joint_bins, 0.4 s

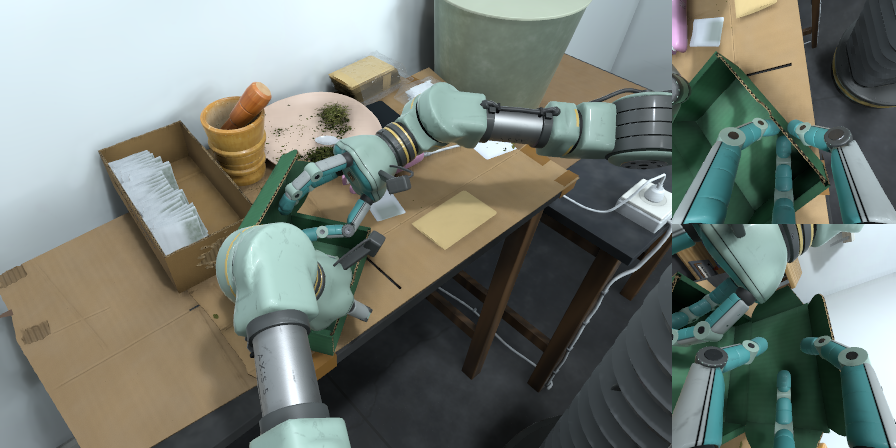R joints 55 -9 -55 55 107 -47 6, 579 285 146, 13 95 -27, 81 6 59, 44, tips 0 -30 147, 25 15 146, -26 15 146. L joints 36 53 -35 97 112 -93 72, 491 282 41, 14 -50 -86, -95 -30 2, 11, tips 0 13 146, 12 -7 146, -11 -7 147. Torso joints 327. Base. Camera 179 539 619, 54 -43 -72, -64 -77 -2

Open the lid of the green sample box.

128 128 128 128 128 128 128 80 128 128 128 128 128 128 128 128 128 128 128 128 128 128 128 128 18 128 128 128 127 129 129 128 128 128 128 128 128 128
